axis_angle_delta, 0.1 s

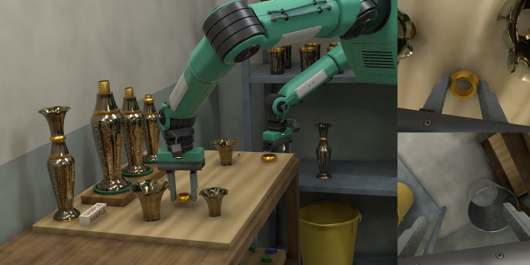R 561 -126 746, 0 0 -100, 0 100 0, 110. L 371 540 865, 0 0 -100, 87 49 0, 42. Base. Camera -692 1599 1394, 67 -71 -24, -74 -67 -6

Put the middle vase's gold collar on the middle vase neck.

right position: 0.0 0.0 0.0
left position: 0.4 -0.6 3.8; rotation: -0.01 0.01 1.00 4.0; gripper: 3.3
base: 0.0 0.0 0.0
